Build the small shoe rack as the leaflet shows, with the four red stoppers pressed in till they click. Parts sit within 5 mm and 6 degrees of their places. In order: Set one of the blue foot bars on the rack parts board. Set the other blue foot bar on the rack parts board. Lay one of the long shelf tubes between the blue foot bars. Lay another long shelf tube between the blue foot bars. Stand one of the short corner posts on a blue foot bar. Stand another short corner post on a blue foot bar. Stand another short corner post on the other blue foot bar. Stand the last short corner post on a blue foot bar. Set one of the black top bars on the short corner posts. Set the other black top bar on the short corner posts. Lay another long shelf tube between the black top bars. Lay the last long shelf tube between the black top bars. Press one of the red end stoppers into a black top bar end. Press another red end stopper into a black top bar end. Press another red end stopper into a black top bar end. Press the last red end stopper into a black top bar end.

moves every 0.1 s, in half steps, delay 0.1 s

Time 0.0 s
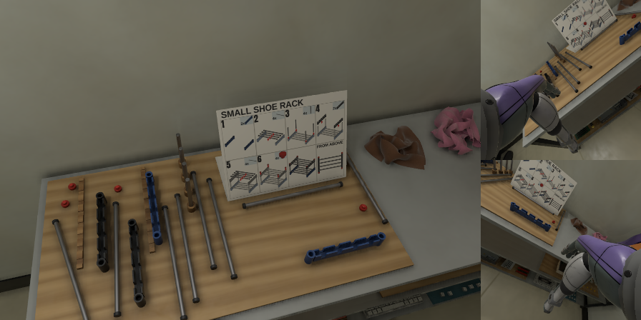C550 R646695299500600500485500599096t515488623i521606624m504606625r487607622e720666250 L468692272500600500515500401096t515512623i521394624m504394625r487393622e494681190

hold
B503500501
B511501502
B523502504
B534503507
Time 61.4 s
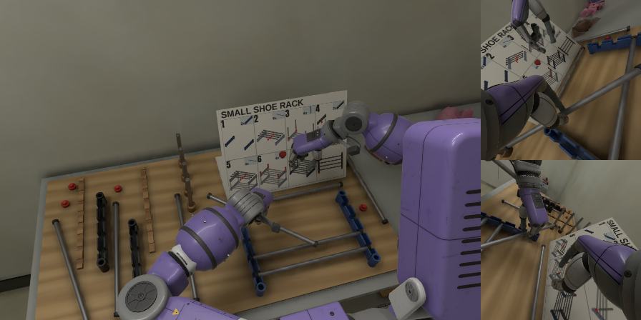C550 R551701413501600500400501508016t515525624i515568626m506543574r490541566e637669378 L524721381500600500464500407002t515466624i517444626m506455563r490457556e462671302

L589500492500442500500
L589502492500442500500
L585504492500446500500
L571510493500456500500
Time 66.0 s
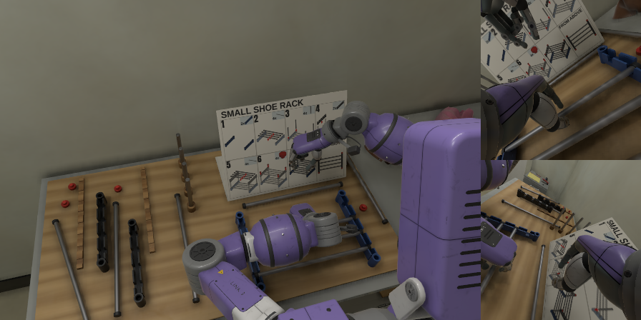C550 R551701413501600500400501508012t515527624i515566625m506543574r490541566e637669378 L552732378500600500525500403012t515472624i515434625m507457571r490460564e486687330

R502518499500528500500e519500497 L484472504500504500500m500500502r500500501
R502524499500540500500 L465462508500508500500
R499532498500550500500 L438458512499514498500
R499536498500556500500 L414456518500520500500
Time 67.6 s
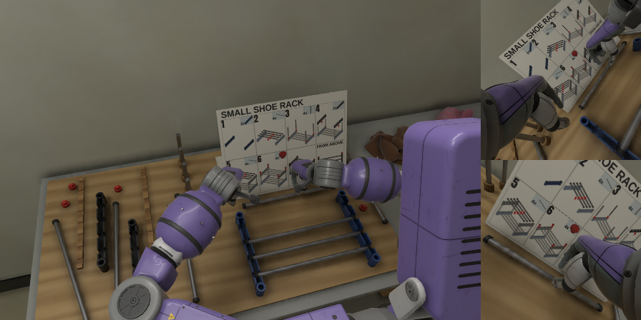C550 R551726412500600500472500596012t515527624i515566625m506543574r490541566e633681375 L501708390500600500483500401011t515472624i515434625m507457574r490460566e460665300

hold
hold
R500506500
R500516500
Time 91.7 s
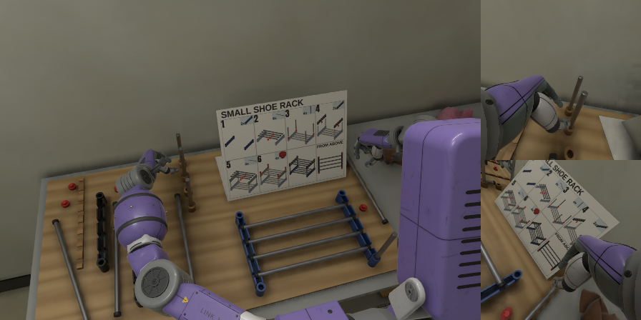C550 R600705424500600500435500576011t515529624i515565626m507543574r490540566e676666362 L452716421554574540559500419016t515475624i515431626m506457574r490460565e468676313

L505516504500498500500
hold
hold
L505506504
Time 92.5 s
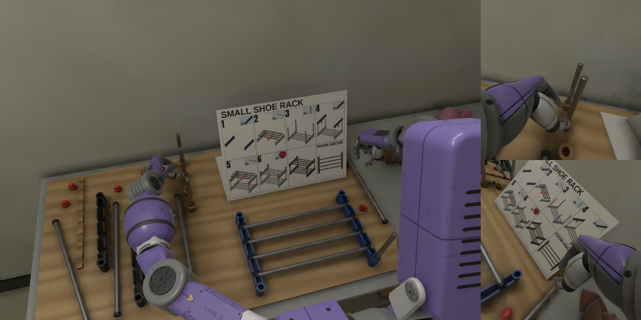C550 R600705424500600500435500576011t515529624i515565626m507543574r490540566e676666362 L456724424554573541561500421016t515475624i515431626m506457574r490460565e471680315

L517524514500498500500
L512516509
L507510505
L504504503
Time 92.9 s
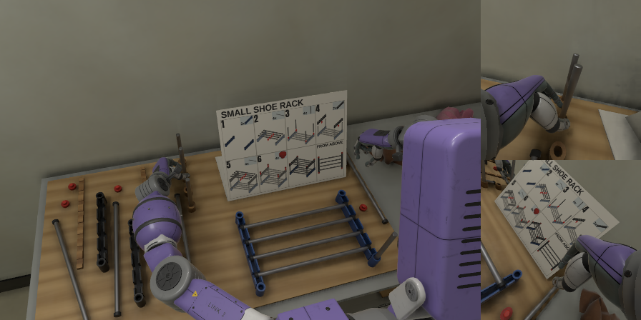C550 R600705424500600500435500576011t515528624i515565626m507543574r490540566e676666362 L459728427554573542561500421016t515475624i515431626m506457574r490460565e473682318

hold
hold
L500500500t500497500i500504500
Lt500495500i500506500
Lt500495500i500506500
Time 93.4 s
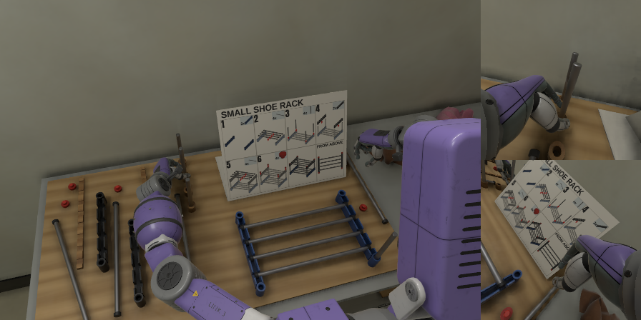C550 R600705424500600500435500576011t515529624i515565626m507543574r490540566e676666362 L460729427554573542561500421013t515473624i515433626m506457574r490460565e474683318

Lt500495500i500506500
Lt500496500i501506500
Lt500496500i501506500
Lt500495500i501506500
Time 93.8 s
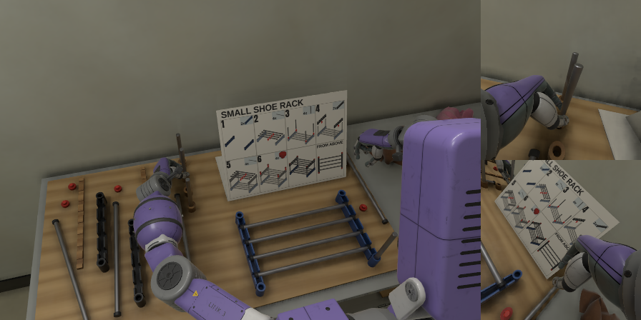C550 R600705424500600500435500576011t515529624i515565626m507543574r490540566e676666362 L460729427554573542561500421004t515468625i516441626m506457574r490460565e474683318

Lt500499499i500503499
Lt500495498i501507497m500500499r500499499
Lt500494498m500500497r500500497
Lr500500497
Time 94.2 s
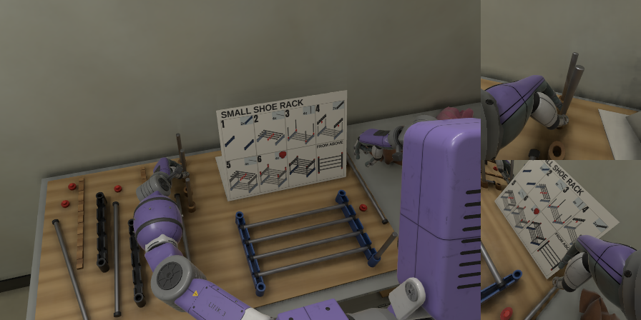C550 R600705424500600500435500576011t515529624i515565626m507543574r490540566e676666362 L460729427554573542561500421002t515467624i516443625m506457574r490460565e474683318

L500496500m500500497r500500497
L500490500m500500497r500499497
L500480500m500500497e491484496
L500470500
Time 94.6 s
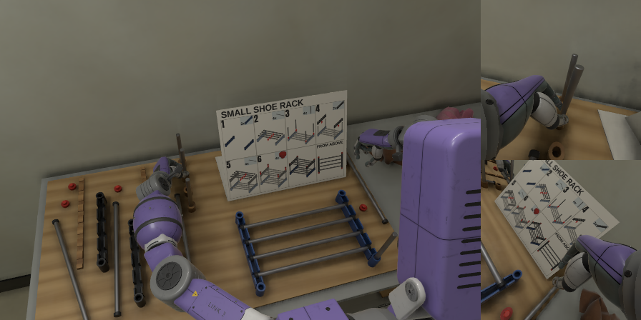C550 R600705424500600500435500576011t515529624i515565626m507543574r490540566e676666362 L460727427554573542561500421002t515467624i516443625m506457570r490459561e473682318

L499456498m500500497r500499499
L500446500
L500424500500504500500
L502406499500506500500
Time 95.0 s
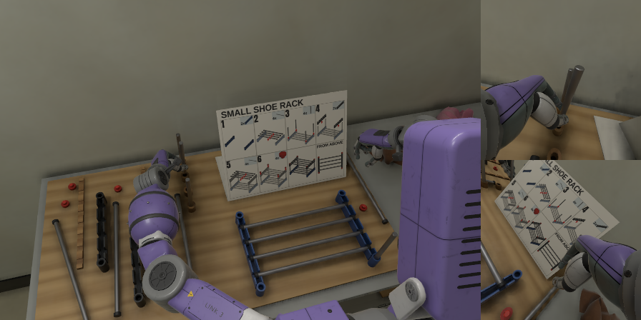C550 R600705424500600500435500576011t515529624i515565626m507543574r490540566e676666362 L460717427554573542561500421002t515467624i516443625m507456566r490458559e470678316

L509398495498506501500
L523406487498508501500e480454484
L546428472500510500500
L570456457500510500500
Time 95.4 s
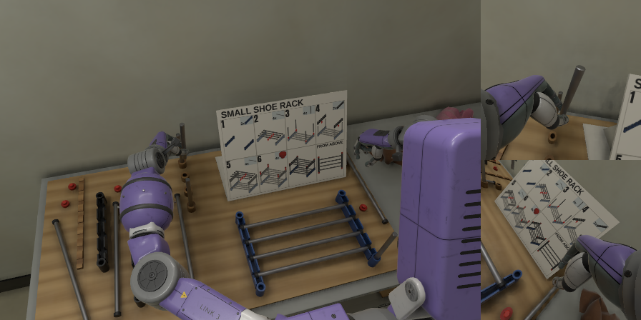C550 R600705424500600500435500576011t515529624i515565626m507543574r490540566e676666362 L463697425555574539557500418002t515467624i516443625m507457566r490458559e467669314

L591480445500510500500
L604494440500510500500t501493499m500499500
L611502436500510500500
L612502438499510498500
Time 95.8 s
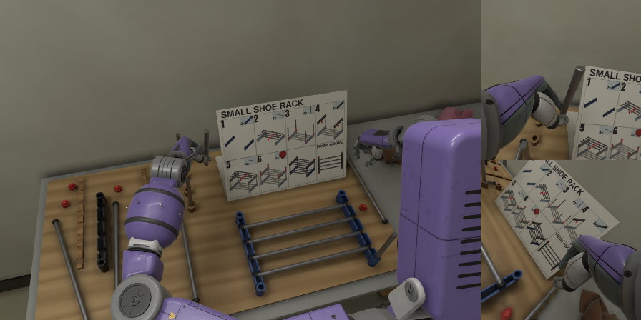C550 R600705424500600500435500576011t515529624i515565626m507543574r490540566e676666362 L480693415557574536552501415002t515467624i516443625m507456566r490458559e461666302

L612500447499510498500e493496474
L612500459497510499500e499494498
R500500500 L615502484497510499500
L613502510499510498500
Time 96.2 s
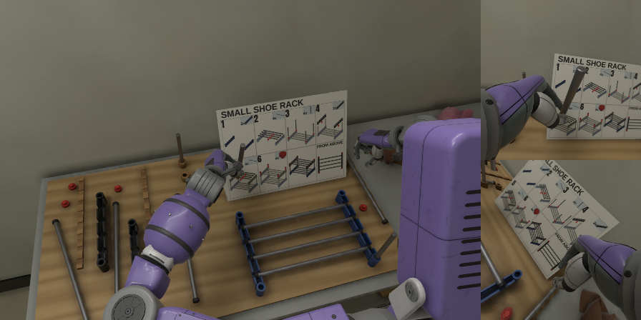C550 R600705424500600500435500576011t515529624i515565626m507543574r490540566e676666362 L506693403559575531546500411002t515466625i516443625m507456566r490458559e459665296

L617500534500512500500
L617500545500510500500
L617504547502510499500e550512591
L617510538502508499500e555514584
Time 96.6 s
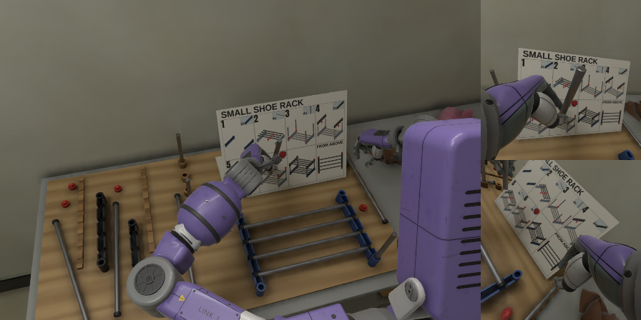C550 R600705424500600500435500576011t515529624i515565626m507543574r490540566e676666362 L531694410561574527540500408002t515466625i516442625m507456566r490458559e465669311

L615522521500508500500e554520568
L615534505499508498500e553526558
L618542494501510497500
L619546487502510499500
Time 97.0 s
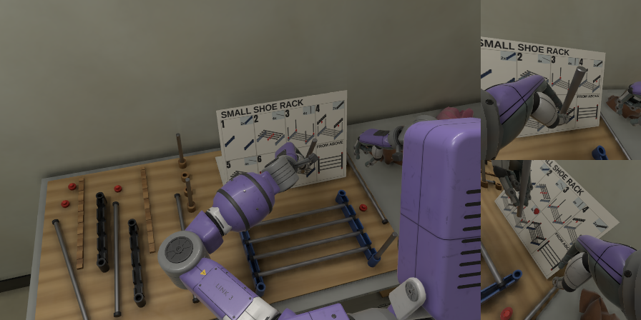C550 R600705424500600500435500576011t515529624i515565626m507543574r490540566e676666362 L556699413564574522534500406002t515466625i516442625m507456566r490458559e477672327

L612544484502508499500
L608546484500508500500t502494498e564538538
L592548488500506500500e558532530
L569546492502504499500e546530518
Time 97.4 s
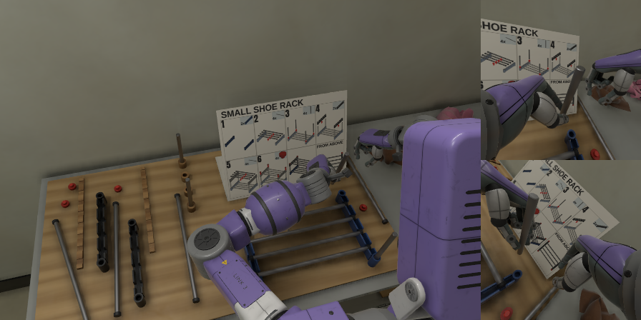C550 R600705424500600500435500576011t515529624i515565626m507543574r490540566e676666362 L579709410565574518527500404002t516466625i516442625m507456566r490458559e490681336

L540536494
L517524497
L503512498
hold
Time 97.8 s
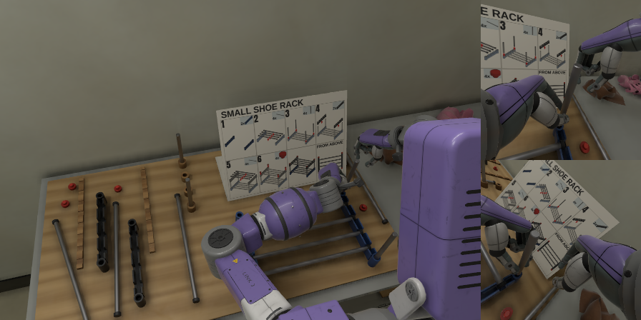C550 R600705424500600500435500576011t515529624i515565626m507543574r490540566e676666362 L587715409566573518526501404002t516466625i516443625m507456566r490458559e497686338

hold
hold
Lt500494498r500501500
hold
hold
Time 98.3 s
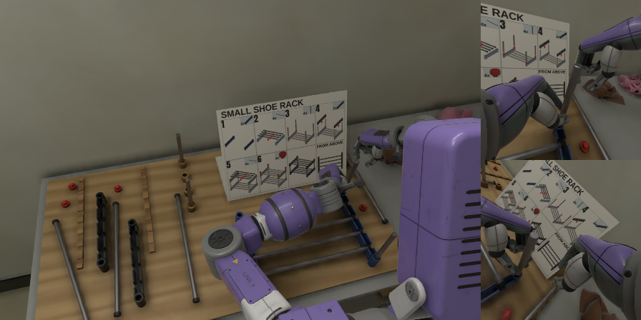C550 R600705424500600500435500576011t515528624i515565626m507543574r490540566e676666362 L587716409566573518526501403002t516466624i516443625m507456566r490458559e497687338

Lr500501500
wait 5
L500500500498500501500
L501502502
L499502503498500501500
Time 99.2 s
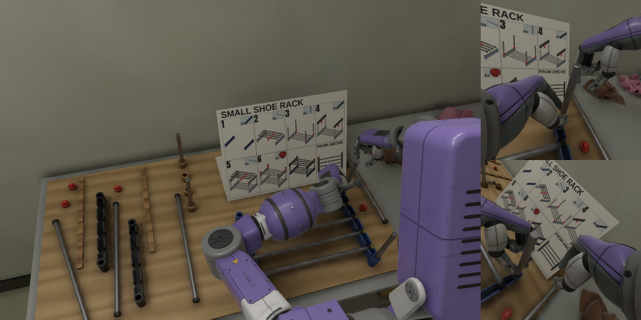C550 R600705424500600500435500576011t515528624i515565626m507543574r490540566e676666362 L587716409565573518526500404002t516466624i516443625m507456566r490460559e497686338

L499504503496500500500
L500504504494500501500
L502506503
L501506502
